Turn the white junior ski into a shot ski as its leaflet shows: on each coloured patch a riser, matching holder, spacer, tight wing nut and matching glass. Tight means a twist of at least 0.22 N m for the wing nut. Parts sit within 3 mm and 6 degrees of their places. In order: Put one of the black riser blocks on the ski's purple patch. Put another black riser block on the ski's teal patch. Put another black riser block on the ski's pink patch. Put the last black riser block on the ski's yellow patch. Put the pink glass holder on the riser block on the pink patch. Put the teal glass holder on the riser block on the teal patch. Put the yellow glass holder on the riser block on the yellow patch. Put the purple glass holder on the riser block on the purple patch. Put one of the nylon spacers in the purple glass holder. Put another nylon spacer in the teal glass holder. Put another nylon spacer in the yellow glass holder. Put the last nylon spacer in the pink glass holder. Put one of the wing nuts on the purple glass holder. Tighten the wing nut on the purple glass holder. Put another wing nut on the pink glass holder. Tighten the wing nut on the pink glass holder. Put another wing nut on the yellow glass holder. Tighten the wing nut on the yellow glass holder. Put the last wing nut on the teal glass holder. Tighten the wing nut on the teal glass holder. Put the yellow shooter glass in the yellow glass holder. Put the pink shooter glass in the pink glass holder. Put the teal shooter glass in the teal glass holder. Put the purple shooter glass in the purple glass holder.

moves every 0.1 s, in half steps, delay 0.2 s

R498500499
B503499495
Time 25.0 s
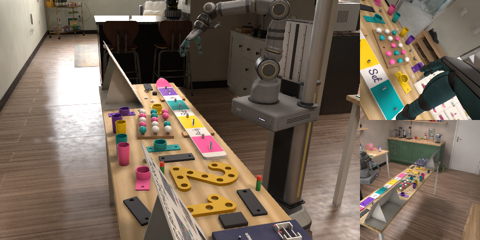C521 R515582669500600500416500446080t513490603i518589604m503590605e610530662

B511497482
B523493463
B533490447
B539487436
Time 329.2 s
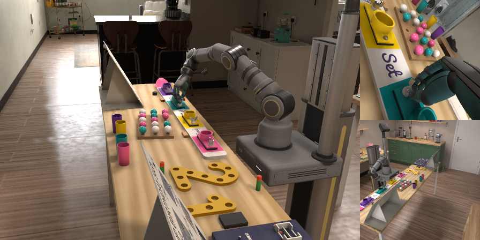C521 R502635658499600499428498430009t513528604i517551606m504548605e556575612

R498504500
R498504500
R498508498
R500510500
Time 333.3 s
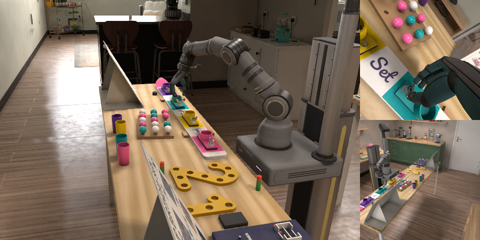C521 R502630657524596511412527460018t513524604i518555605m504554605e553568599

R506514500500368500500
R506528502500404500500
R502540500500454500500
R498534498500530500500
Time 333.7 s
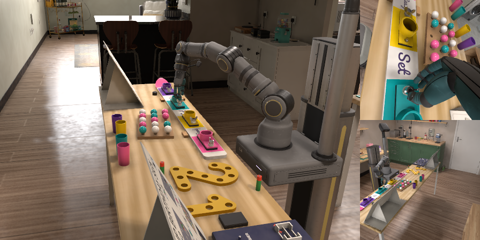C521 R503630658509597524466526410018t513524604i518555605m504554605e551577608

R494520498500592500500
R492506498500636500500e513446456
R492500498500652500500e513440444
R492498500500656500500e511444436
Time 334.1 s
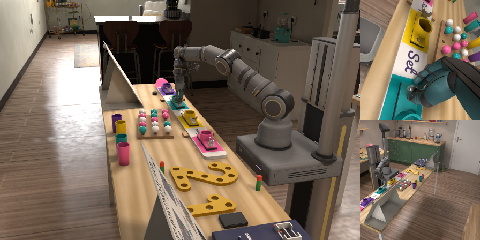C521 R503636658509596525469526409018t513524604i518555605m504554605e550578608

R492498502500656502500e511448432
R492498504500656502500e507456428
R494498504500656506500m499500500e503464424
R496496504504654516500
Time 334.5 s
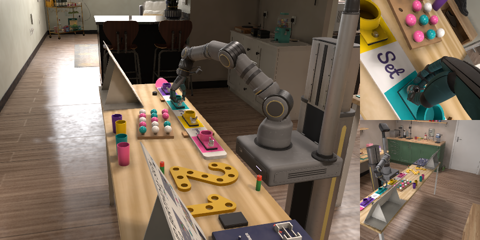C521 R502636657525596510411527464019t512524605i518555605m504555605e552569599

R500496504512654526500m499499500
R502496504516654524500
R502496506514654516500t501501500e446542385
R500496508510654506500m500498500
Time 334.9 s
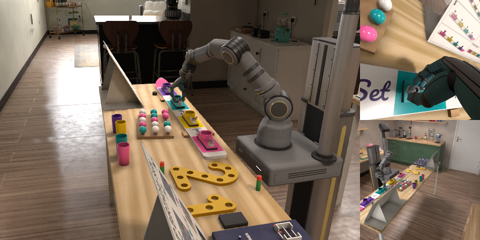C521 R501636657518598491414520546019t512524604i518555605m503556605e552563586

R498496508506656502500
R498496506498656500500
R502498506490648500500m500497499
R504500504490608500500
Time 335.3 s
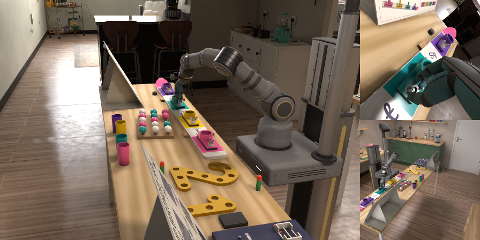C521 R501636658502599488479512597018t513524604i518555605m503556606e542573569

R504502502494562500500
hold
R500500500m501497499
Rm501497498
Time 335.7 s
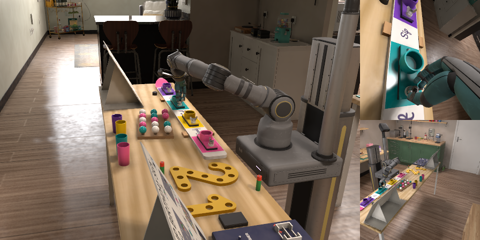C521 R501635659493599485544516588018t512524605i518555605m503555606e534586573

hold
hold
R498490496506452500500
R496480494512402498500m499498499e531442453
R496472492512360498500m499499500e557402463
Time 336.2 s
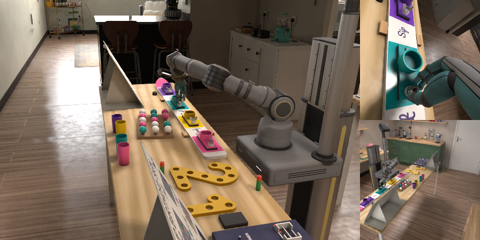C521 R501635659493599485546516587018t513524605i518555605m504554605e534586573

R500470494508346500500m499501501e580382503
R500476494502344500500m500502501e597376552
R502482494498344496500e596398586
R498488494490344488500e566444605
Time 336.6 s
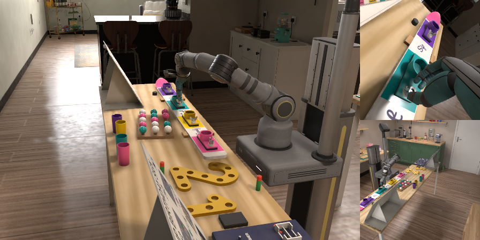C521 R501632658501599488486512598017t513524605i518555605m503553604e541574568

R496492496486346478500e528492612
R498496496488346478500e504520606
R502498496492344484500
R508498496496342492500
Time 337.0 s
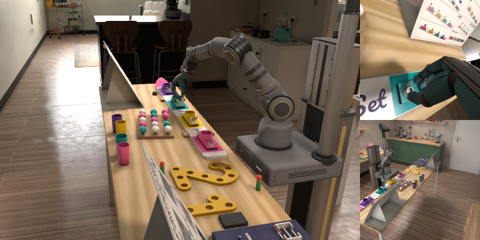C521 R501630657517598491417519553017t513524605i518555605m503554605e553562583

R508498496498340498500
R510500498498340498500
R510502500498340498500
R510508502498342498500
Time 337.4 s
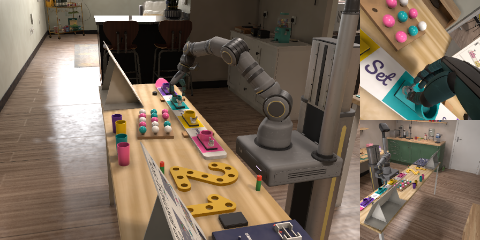C521 R502630657525596509408526470017t513524605i518555605m503554605e553567597

R510514502498350500500
R506528502498392500500e479558530
R504538500498448500500
R498534498498528498500
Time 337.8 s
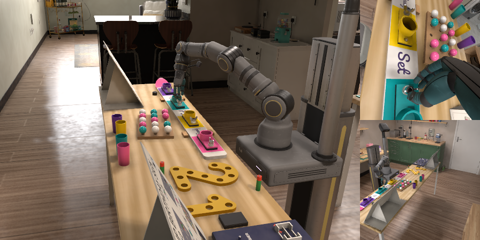C521 R503630658509596525466527410017t513524605i518555605m503554605e551577608

R496522496500592500500
R492506498500636500500
R492500498500654500500
R490498500500658500500e511442436
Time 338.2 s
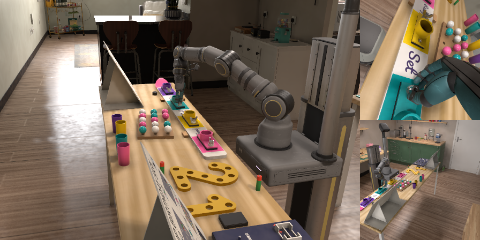C521 R503636658508597525471526408017t513524605i518555605m503554605e549579608

R492498502500658500500
R492498504500658502500
R494498504502658506500
R496496504506656516500e504464410
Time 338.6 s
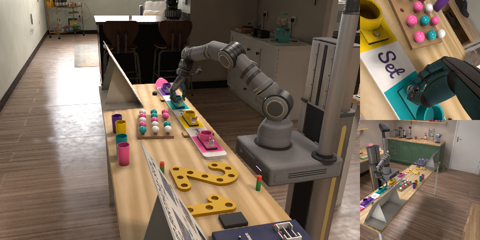C521 R502636657525596510411526462018t513524605i518555605m504555605e551569599

R500496504512654526500
R502496504514654524500m500499500
R502498506514654516500e448542385
R500498506510656506500
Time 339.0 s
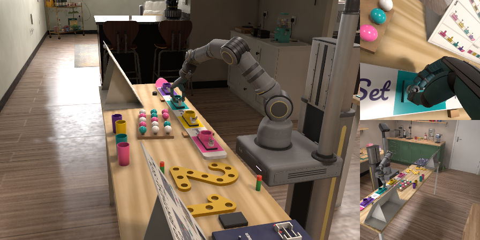C521 R501636657518598491413520546018t512524605i518555605m504555605e552563585

R498496506506658502500
R498494506498658500500m499498500
R502498506490650500500
R504500506490608500500
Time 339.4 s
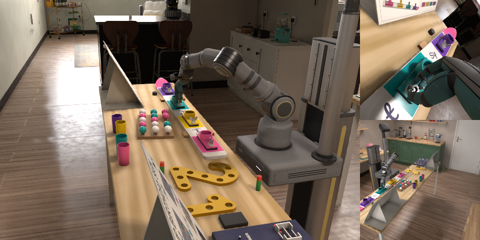C521 R501636658503599488479512597018t513524605i518555605m504556606e542573569

R504502504494562500500m500497499
hold
hold
Rm500498499
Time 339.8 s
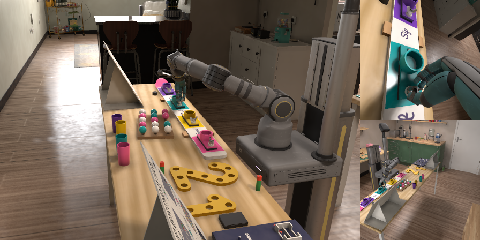C521 R501635659493599485544516588018t513524605i518555605m503555606e534586573

hold
R498494498504472500500e504492482
R496486494510426498500
R496476492512382498500
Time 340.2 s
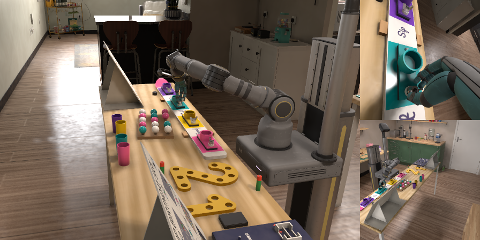C521 R501636659493599485546516587018t513524605i518555605m503555605e534587574

R498470492510356500500
R500472494504346500500m500501500e588372526
R500478494500344498500e597384568
R500486494494344492500e578422597
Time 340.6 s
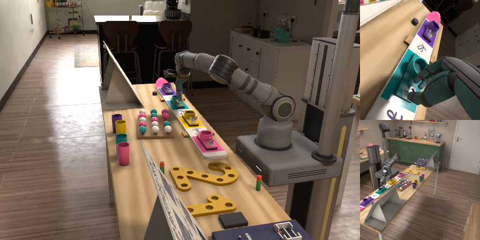C521 R501632658501599488486512598017t513524605i518555605m503553605e539577568

R498492496486346482500e544470611
R498494496486346478500e514508610
R500498496490344480500
R504500496494342488500
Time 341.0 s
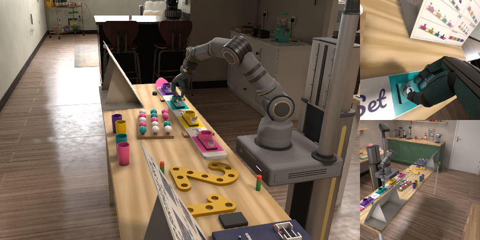C521 R501630657517598491417519553017t513524605i518555605m503554605e552562580

R508498496496340494500
R510500498498340498500
R510500498498340500500
R510504500498342500500
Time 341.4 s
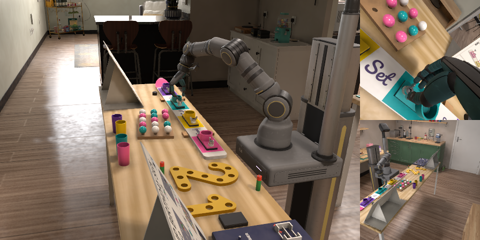C521 R502630657525596509408527470017t513524605i518555605m503554605e553567595

R510508502498342500500
R508520502498370500500
R506536502498416500500e480548520
R500540500498488498500e488516498
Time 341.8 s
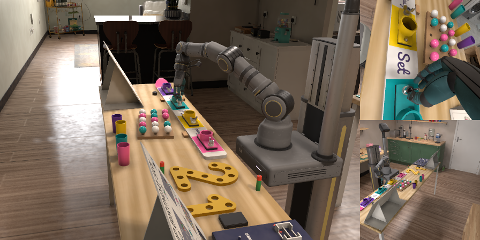C521 R503630658509596525466526410017t513524605i518555605m503554605e551576607

R496528496500562498500e498480478
R494512496500618500500e509448462
R492502496500648500500e513436448
R492498500500658500500e513438440
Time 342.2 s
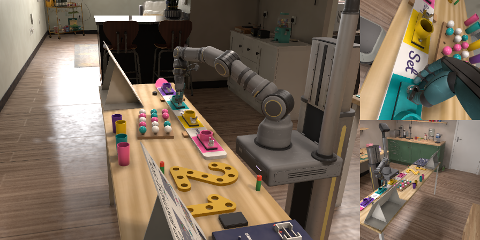C521 R503636658508597525471526408017t513524605i518555605m503554605e549580609

R492498502500658500500
R492498504500658500500
R494498504500658502500
R496498504502656510500m501500500e502464416
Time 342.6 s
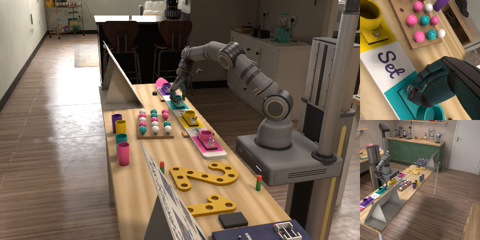C521 R502636657525596510411526463018t512524605i518555605m503555605e551571600

R498496504508654522500
R500496504514654526500
R502496504516654520500m500499500e466520385
R500496506512656510500
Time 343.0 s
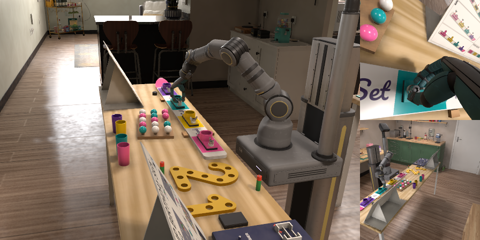C521 R501636657518598491413520545019t512524605i518555605m504556605e551564587

R498496506508656504500m499497500
R498496506502658500500
R500498506494658500500
R502500506490632500500
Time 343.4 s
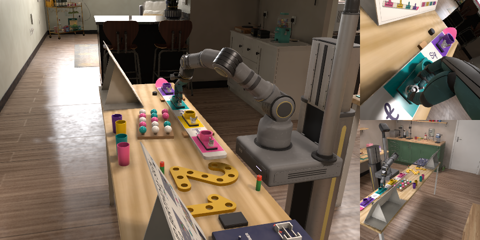C521 R501636658502599488479513597018t513524605i518555605m504556606e543571570

R504502504492584500500m500497499
Rm500497498
hold
R500500498500502500500
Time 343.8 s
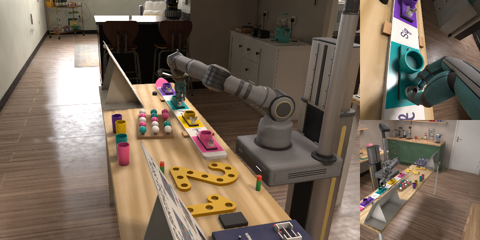C521 R501636659493599485544516588019t512524605i518555605m503555606e534586572

hold
hold
R496490498506452500500e509480470
R496480494512404498500e529446453
R496470492512360498500e555404461
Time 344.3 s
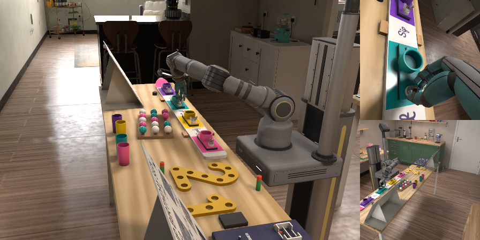C521 R501636659493599485546516587018t513524605i518555605m503555605e534587573

R500470492508348500500m500501500e580378501
R500476494502344500500m500501501e595374548
R502482496498344496500e592396584
R498488496490344488500m500501501e564442605
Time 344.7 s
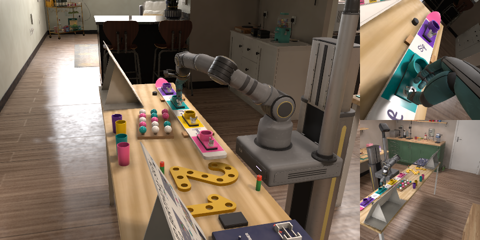C521 R501632658501599488486512598017t513524605i518555605m503553604e541575568

R498492496486346478500e528488612
R498496496488344478500e506518606
R502498496492344484500
R506498496496342492500
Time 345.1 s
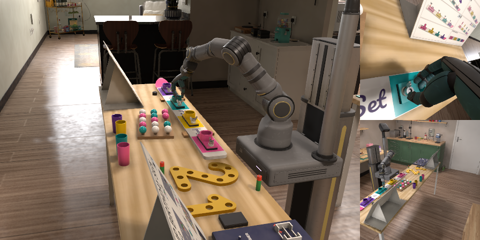C521 R501630657517598491417519553017t513524605i518555605m503554606e552563582

R508500496498342496500
R510500498498340500500
R510502500498340500500
R510506502498342500500
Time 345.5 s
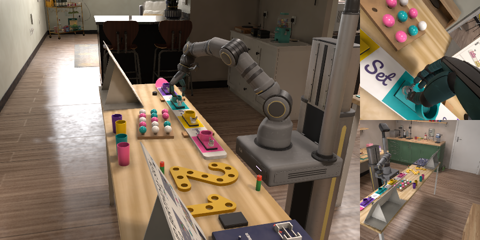C521 R502630657525596509408527470017t513524605i518555605m503555606e552567597

R510512502498350500500
R506528502498392498500
R504540500498448498500e484534510
R498536498500528500500e492496486
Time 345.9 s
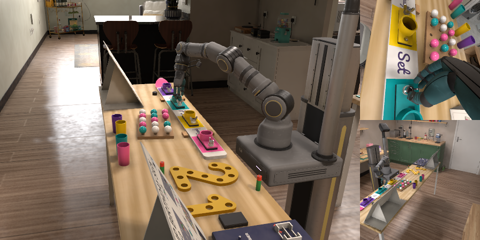C521 R503631658509596525465526410017t513524605i518555605m503555606e551577608

R494520496500592500500e501462466
R492504498502636500500e511442454
R492498498500654500500e513436444
R492498500500658500500
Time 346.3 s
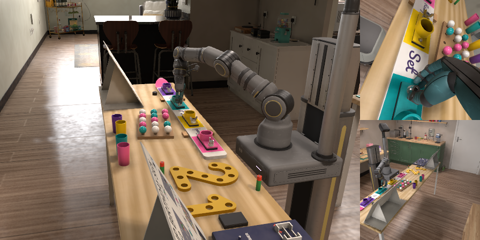C521 R503636658508597525471526408017t513524605i518555605m503555606e549579608

R492498502500658502500m500499499
R494498504500658502500
R494498504502658504500e501464422
R496496504504656516500
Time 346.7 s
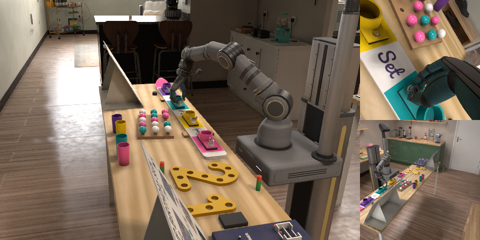C521 R502636657524596510411526463018t512524605i518555605m504555606e551570598

R498496504512654526500e500474396
R502496504516654524500
R502498504514654516500m500498500
R500496506510656506500e420594397
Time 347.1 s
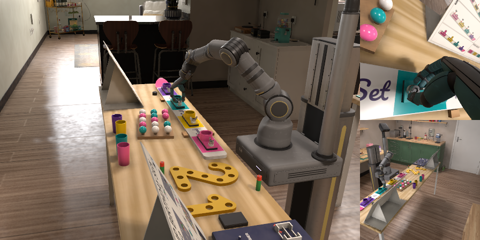C521 R501636657518598491413520546019t512524605i518555605m504556605e551564585

R498496506506656502500m500497499
R500496506498658500500m499497499
R502498506490650500500
R504500506490610500500
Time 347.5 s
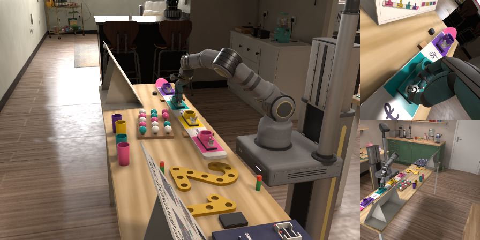C521 R501636658503599488479512597018t513524605i518555605m504556606e541574569

Rm500497499
R502500500498522500500
hold
Rm500497499
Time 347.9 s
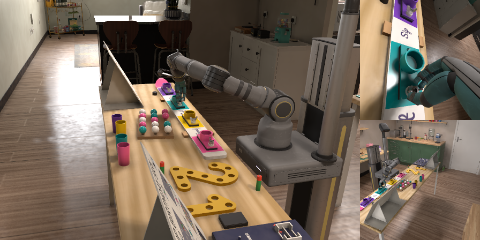C521 R501636659493599485544516588018t512524605i518555605m503555605e534587573

hold
R498496498504474500500e504492482
R496486496510428498500
R496476492512382498500m501498499
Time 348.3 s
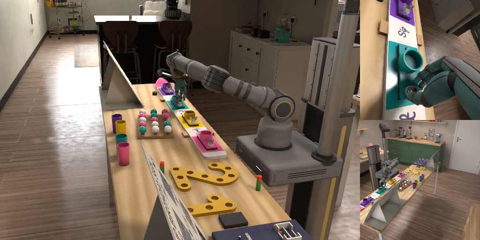C521 R501636659492599485546517587018t513524605i518555605m503555605e534587573

R498470492510354500500e566388479
R500472492504346500500m500502500
R502478494500344498500m500502501
R500486496494344492500
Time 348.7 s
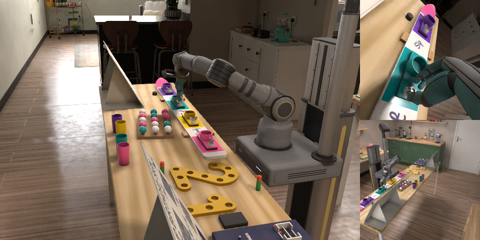C521 R501633658500599488497512599016t513524605i518555605m504552604e539578568

R498490496486346482500e544468611
R496494496486344478500e514508608
R500496496490344480500
R504500494496342488500
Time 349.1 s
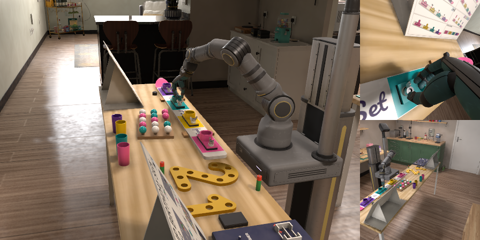C521 R501631657514599491423517562017t513524605i518555605m504554605e552562580

R508500496498342496500
R508500496498340498500
R510502498498340500500
R510504500498342498500
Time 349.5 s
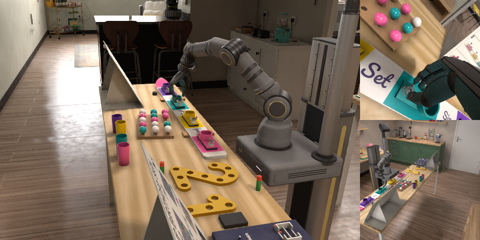C521 R502630657526596506406526481017t513524605i518555605m504554605e552567595

R510510502498342500500
R508520504498370498500e479568544
R506536502498416500500e480548522
R500538500498488500500
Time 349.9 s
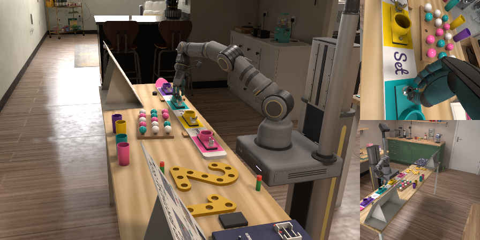C521 R503630657512596524456527414017t513524605i518555605m504554605e551576606

R496528496500562500500
R494512496500618500500
R492502496500648500500
R492500498500656500500e511438440
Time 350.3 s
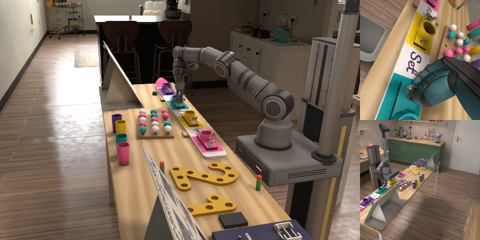C521 R503636658506597525479526406017t513524605i518555605m504554605e549581608

R492498502500658500500e507446432
R492498504500658500500e503454426
R494498504500658502500e501464424
R496498504502658510500m499500500
